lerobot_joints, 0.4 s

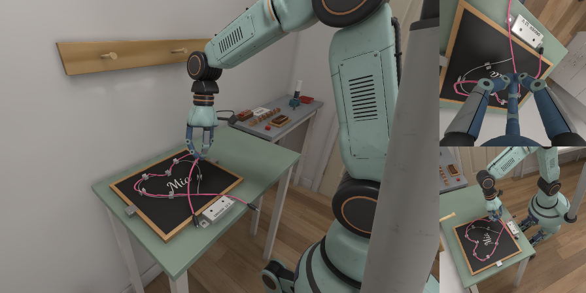R joints -3 4 106 12 66 -95, 382 72 928, -14 20 -97, -3 98 21, 0, tips 0 -5 147, 5 3 148, -10 6 148. Torso joints 129. Base. Camera -10 448 1271, 56 -66 -50, -75 -66 3
{"j1.pos": -3.1, "j2.pos": 4.2, "j3.pos": 106.2, "j4.pos": 12.5, "j5.pos": 65.7, "j6.pos": -95.3, "grip.pos": 0, "thumb_x.pos": 0.0, "thumb_y.pos": -5.3, "thumb_z.pos": 147.0, "index_x.pos": 4.6, "index_y.pos": 3.3, "index_z.pos": 147.6, "middle_x.pos": -9.8, "middle_y.pos": 5.8, "middle_z.pos": 147.8, "t1.pos": 128.6, "forward.pos": 0.0, "left.pos": 0.0, "turn_left.pos": 0.0}

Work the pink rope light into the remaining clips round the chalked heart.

{"j1.pos": -3.8, "j2.pos": 3.0, "j3.pos": 109.2, "j4.pos": 12.3, "j5.pos": 62.5, "j6.pos": -89.9, "grip.pos": 26, "thumb_x.pos": 0.0, "thumb_y.pos": 21.0, "thumb_z.pos": 128.7, "index_x.pos": -25.8, "index_y.pos": -15.1, "index_z.pos": 118.3, "middle_x.pos": 24.2, "middle_y.pos": -13.8, "middle_z.pos": 119.2, "t1.pos": 128.6, "forward.pos": 0.0, "left.pos": -0.1, "turn_left.pos": 0.0}
